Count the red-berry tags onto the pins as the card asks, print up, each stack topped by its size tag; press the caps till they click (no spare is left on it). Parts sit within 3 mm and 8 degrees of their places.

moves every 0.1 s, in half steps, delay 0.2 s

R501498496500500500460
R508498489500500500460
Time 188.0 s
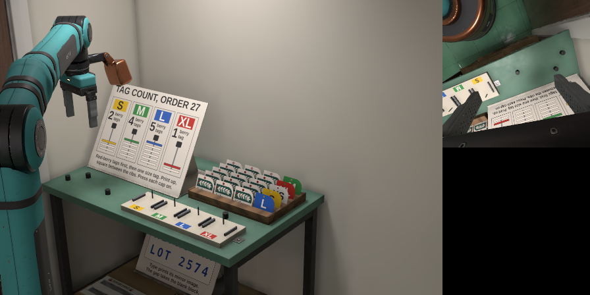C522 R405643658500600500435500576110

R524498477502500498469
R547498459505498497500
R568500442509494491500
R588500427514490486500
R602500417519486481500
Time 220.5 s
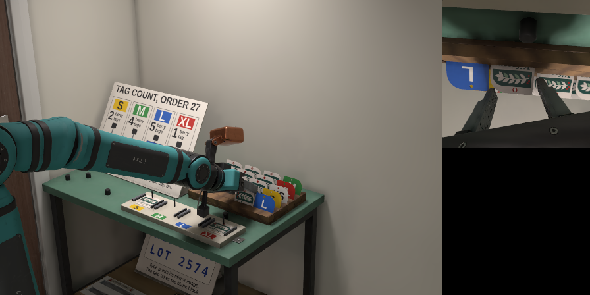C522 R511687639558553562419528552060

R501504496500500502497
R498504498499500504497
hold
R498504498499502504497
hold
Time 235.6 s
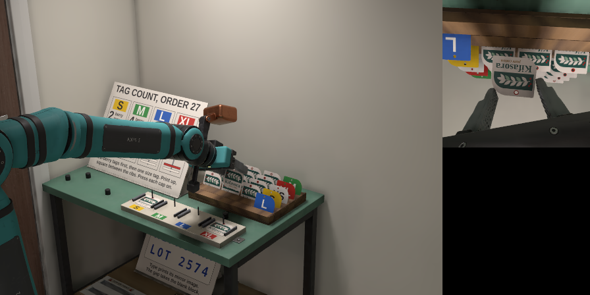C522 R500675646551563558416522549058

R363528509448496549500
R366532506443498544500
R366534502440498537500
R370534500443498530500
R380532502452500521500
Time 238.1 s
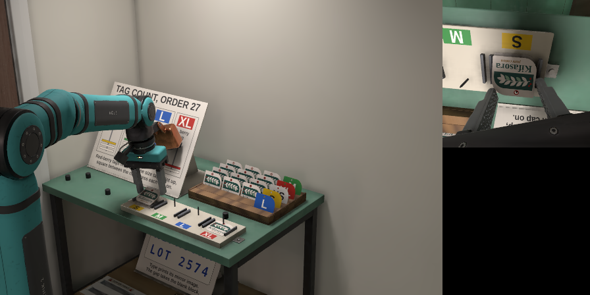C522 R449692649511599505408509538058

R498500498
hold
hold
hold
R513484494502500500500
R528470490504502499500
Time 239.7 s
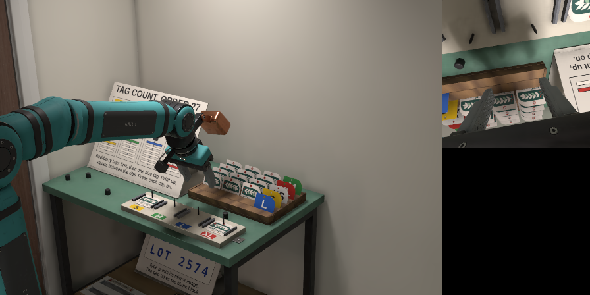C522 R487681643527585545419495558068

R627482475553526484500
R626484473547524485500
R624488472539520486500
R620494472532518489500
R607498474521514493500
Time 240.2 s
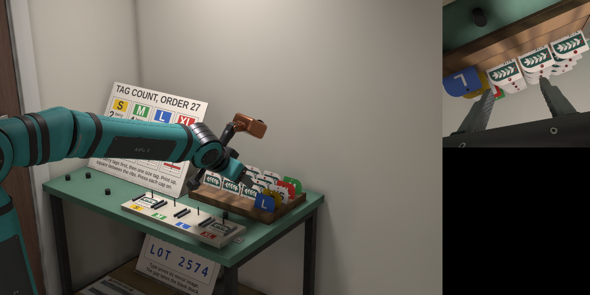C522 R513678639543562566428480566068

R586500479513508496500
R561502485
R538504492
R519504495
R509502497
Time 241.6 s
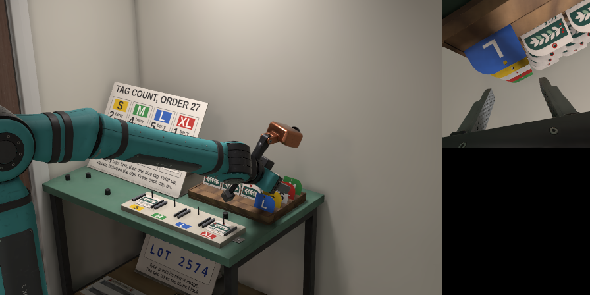C522 R531679635549553569431475568068

hold
R498512498498500500500
R497526495498502500500
R495536495
R495534495
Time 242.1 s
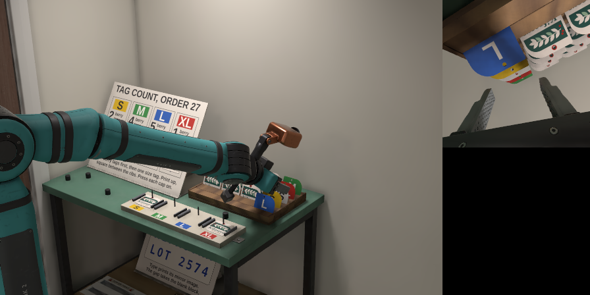C522 R531681635549554569431476568068

R494526497
R496518497
hold
R498502498500500500497
R498498498
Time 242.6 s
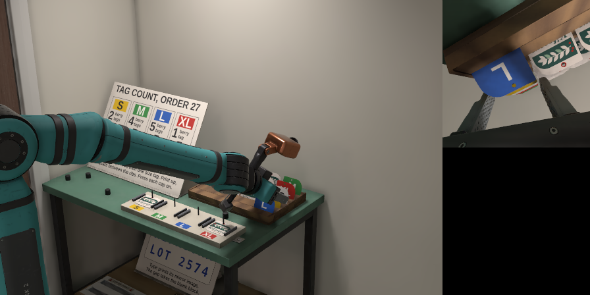C522 R530686634549554568432476569068

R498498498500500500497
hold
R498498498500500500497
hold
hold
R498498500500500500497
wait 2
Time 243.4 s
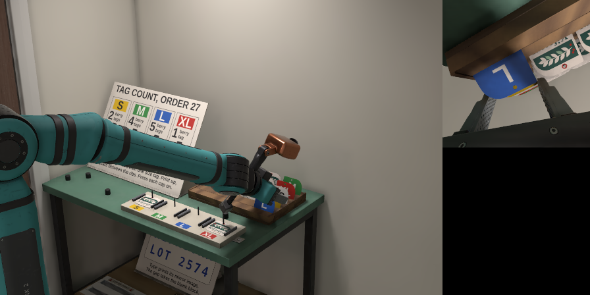C522 R530686634549554568431476569063

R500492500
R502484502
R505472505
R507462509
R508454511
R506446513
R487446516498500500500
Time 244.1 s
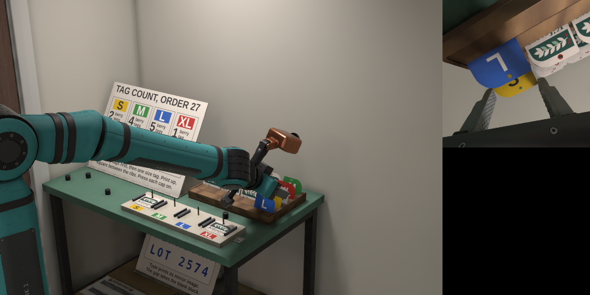C522 R531681636549554568432476569064

R464446521496500501500
R432458524491500507500
R405468524486500514500
R379482524477498521500
R361492521465500529500
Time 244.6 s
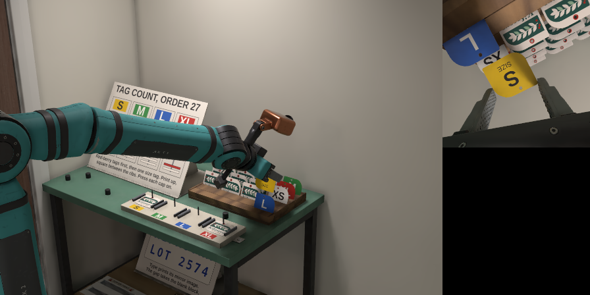C522 R523672640547559566432477570063

R349502519456500534500
R346508517452500537500
R344512512452500539500
R342516512449500541500
R338524512451500541500
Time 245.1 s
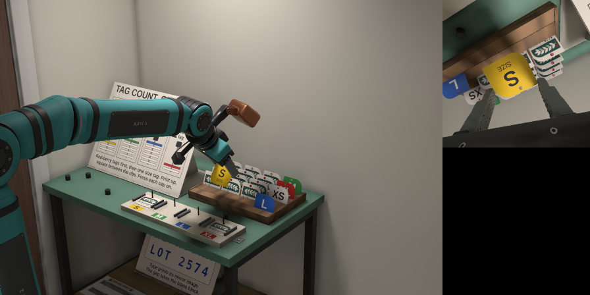C522 R493673644531584545437482575063

R336532513453500539500
R344540514460498534500
R358548513467498527500
R389552511479498519500
R420554508
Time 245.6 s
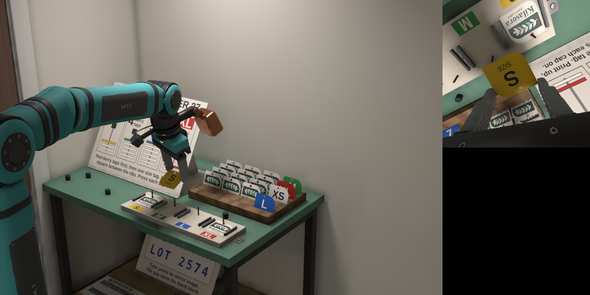C522 R461680647509598517440491580063

R451546505
R473534502
R488522498
R496510499500500502500
R498502498
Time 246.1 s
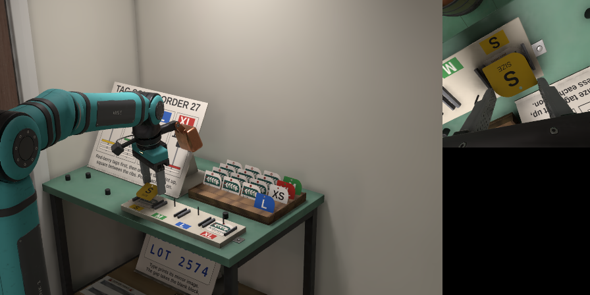C522 R451689649504599512440493580063

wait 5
R501498496
hold
hold
hold
R500502498502500502500
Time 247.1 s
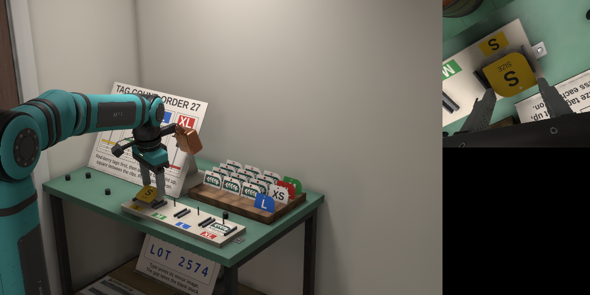C522 R451689648504599512440493580063

R500506500503500505500
R500510500
R500512498
R498510498
R498506498500500500511
hold
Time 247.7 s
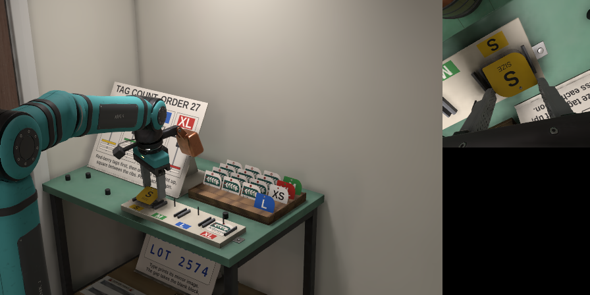C522 R451691649502599513440490580063

hold
R500498498
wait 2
R513484496
R529470496502500498497
R559460495507500495500
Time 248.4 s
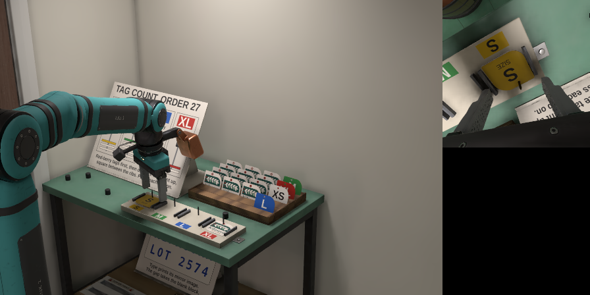C522 R451692649502599513440491580074

R588460493512500490497
R618462494521500483497
R636466495528500478500
R644470496533500473500
R646474496537500469500
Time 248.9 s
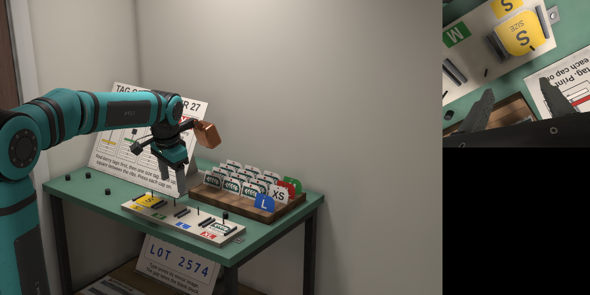C522 R470684648509597523440487579068

R646476496540500466500
R646478496540500466500
R648478496540502466500
R648482496540502466500
R651484495537502467500
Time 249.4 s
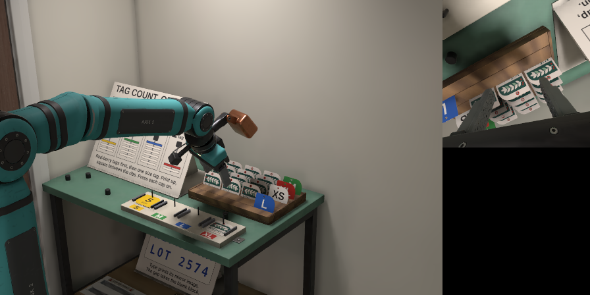C522 R500680648528584547436480574068

R649486494535500471500
R643490494528502476500
R629494491521502483500
R604498492512502488500
R580502494
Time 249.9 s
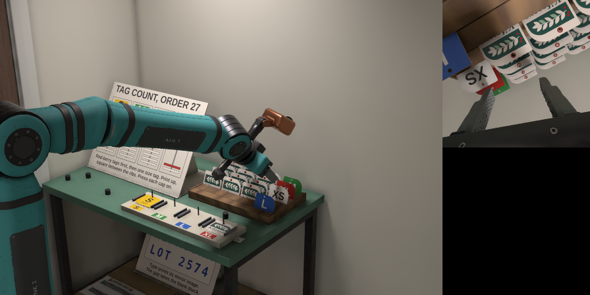C522 R529678648541565564432476569068

R553504498
R533504499
hold
R506500499
hold
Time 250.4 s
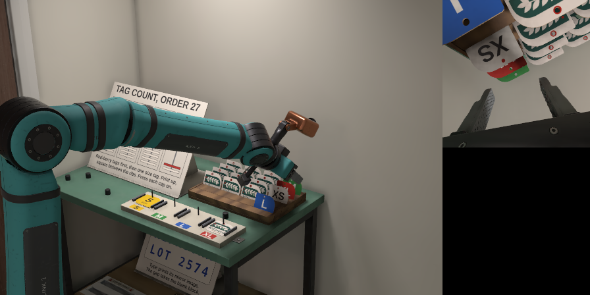C522 R541679647543562566431476568068

hold
hold
R498498500
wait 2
R496514499500500502500
R494528501
R492538499
R492536497
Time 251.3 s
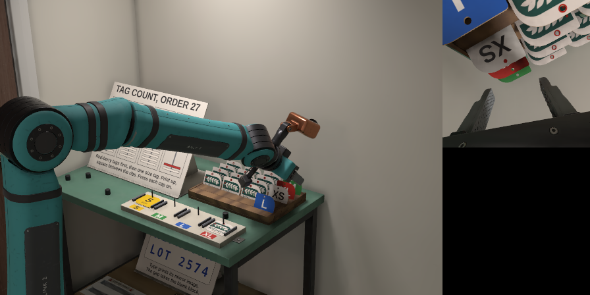C522 R541681647543562565432475569068

R493526495
R495516495
R496508497
R498502498500500500497
hold
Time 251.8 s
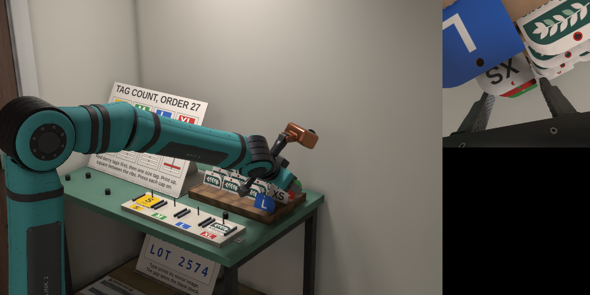C522 R540687647543562565432475569068

R498498500500500500497
hold
R498498500500500500497
hold
R498498500500500500497
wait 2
R500492500
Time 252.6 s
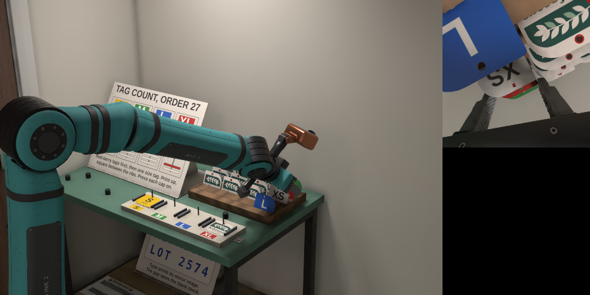C522 R540687647543562565432475569064

R502484502
R505472505
R507462509
R508452511
R508444511
R500440502498500502500
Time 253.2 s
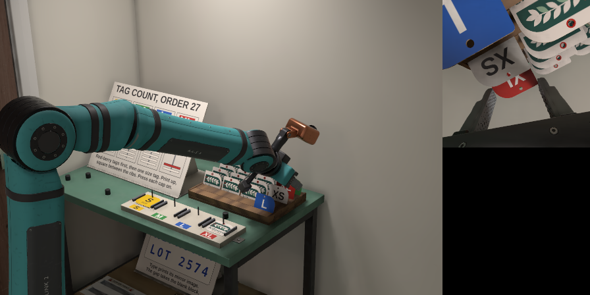C522 R541682648543562565432475569064

R487440490493500505500
R462450468484498514500
R443462447472498522500
R426480428461500530500
R419494419454500537500
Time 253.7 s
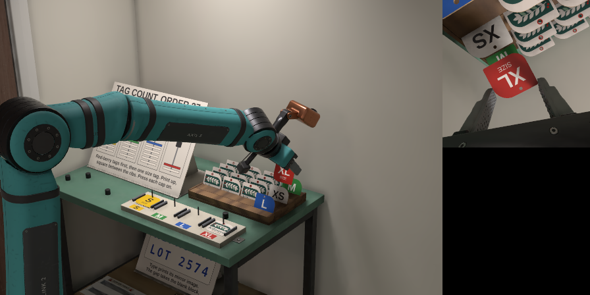C522 R537671645538570561432476570064

R418506417447500540500
R419514419445500544500
R419520421445500544500
R417524422445500544500
R415530422445500544500
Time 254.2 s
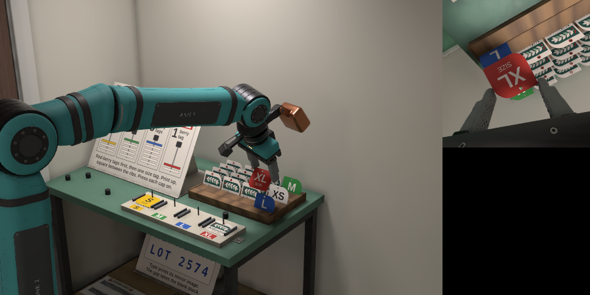C522 R521673629515594532438484577064

R413538422445500544500
R416546426452500539500
R423552436461498532500
R437554450474498522500
R453552466484498514500
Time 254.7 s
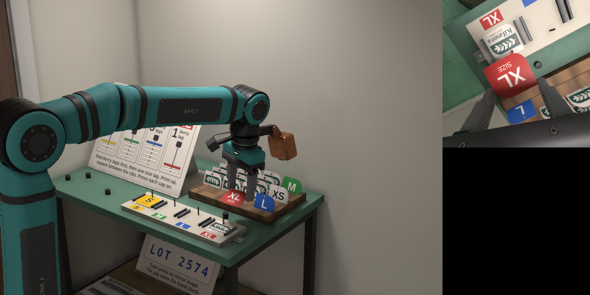C522 R504681614488599497441495581064

R470542481
R483528491
R492514497
R496506497
hold
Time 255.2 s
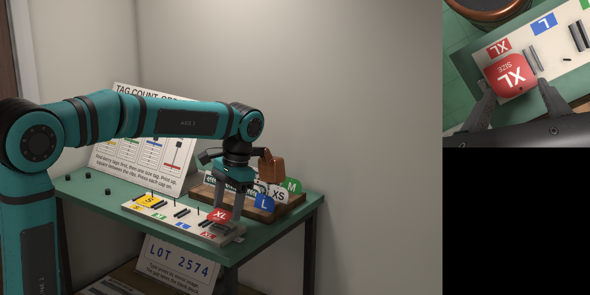C522 R498689610482598490441498581064

hold
hold
R498504498497502508500
R498510498494504511500
R498516498494504511500
R498514498
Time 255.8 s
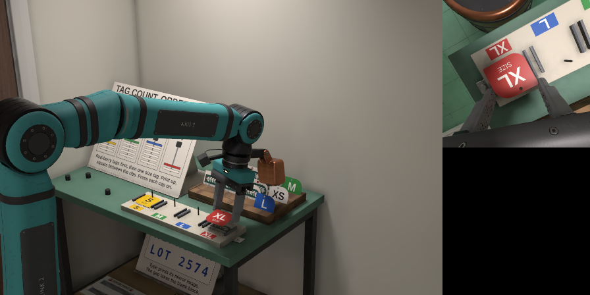C522 R498690609480597489441497581064

R498510498
R498504500500500500509
R498502500500500500500
hold
hold
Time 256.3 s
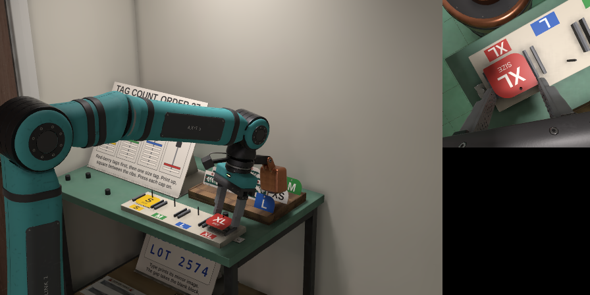C522 R498693609476596487443497582073

hold
hold
R505486509503500496500
R511476522507498491497
R519470535517496480500
R525472546527492470497
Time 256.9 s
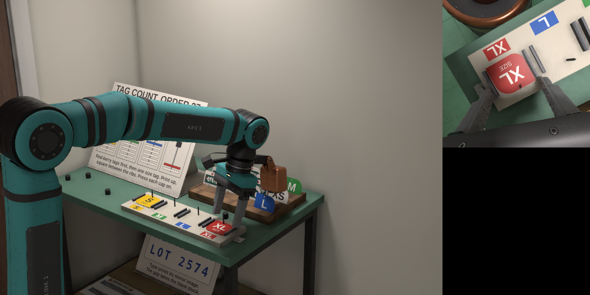C522 R499691611478597488442497582069

R531474551536490461500
R532476555542488454500
R532476555544488450500
R530478555544488448500
R530478555546488448500
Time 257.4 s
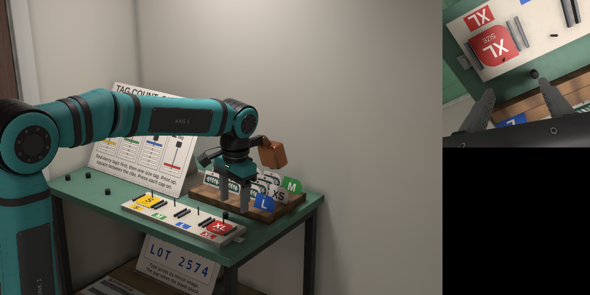C522 R505687621504599511436494576066

R530478555546488448500
R530476555546486448500
R530476557546486448500
R530476557542488452500
R528478555537490457500
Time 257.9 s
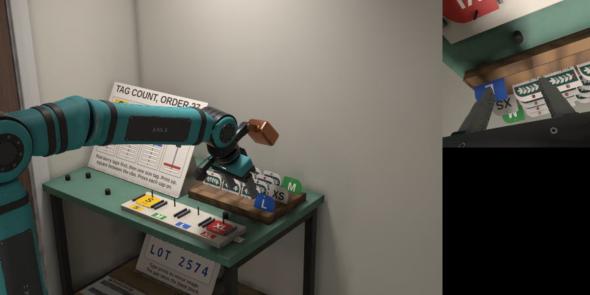C522 R511682633535584543427496568066

R526484553529494466500
R523490546522496477500
R517498535
R510502524
R504502513503498496500
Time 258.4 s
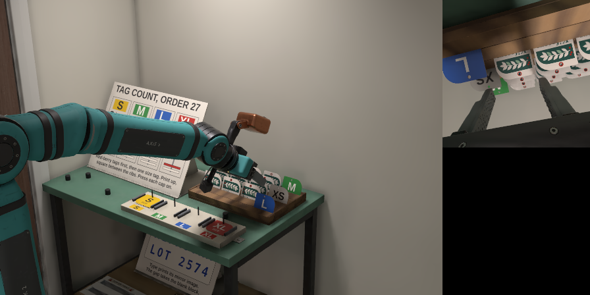C522 R517680644549564559423499564066

hold
hold
R500498498500500500500
hold
hold
R500512500
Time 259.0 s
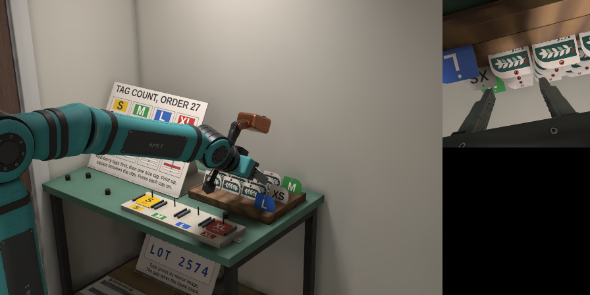C522 R517680645549563560423500563066

R500524498
R505530495
R508526489
R506520487
R502520486
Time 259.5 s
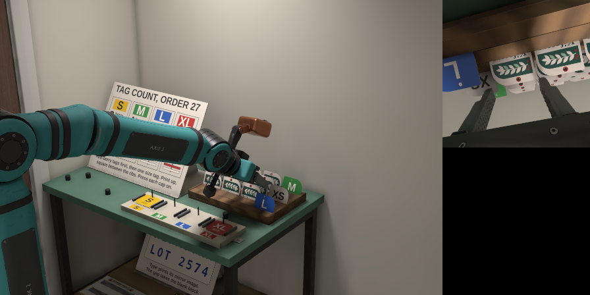C522 R518684645549563560423500563067

R500514490
R499508494500500500497
hold
R498498498500500500497
hold
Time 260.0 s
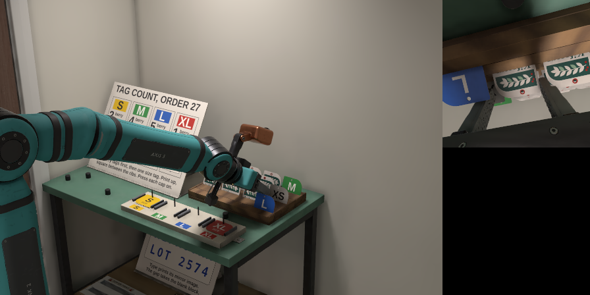C522 R519688643549563560423500563064

R498496500500500500497
hold
R498498500500500500497
R498498498
hold
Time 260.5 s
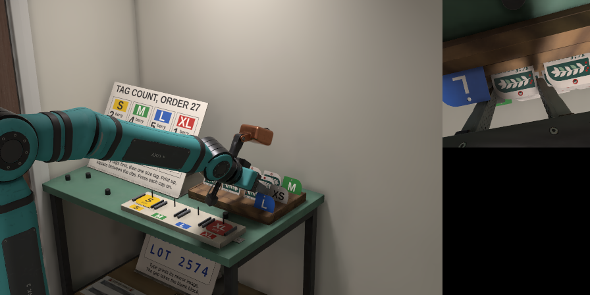C522 R519688643549563560423500563060

hold
R500490500
R502482502
R505472505
R507464507
R508454511
R506448513
